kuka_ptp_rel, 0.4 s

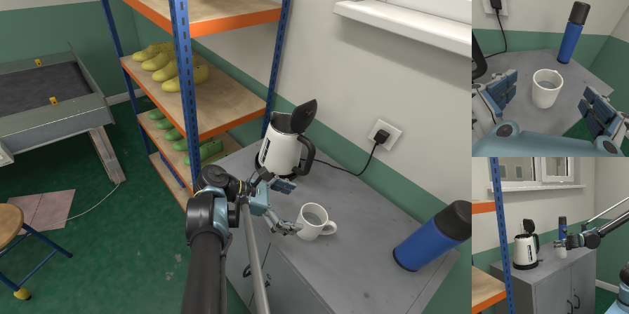R joints -55 -9 115 -70 93 -87, 681 196 125, 73 -58 -36, -63 -78 -1, 120. Camera 302 12 704, 44 54 -71, 80 -60 5

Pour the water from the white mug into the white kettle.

PTP_REL {A1 0.23, A2 0.33, A3 0.45, A4 -0.24, A5 -0.16, A6 -0.59}
GRIP(119.9)
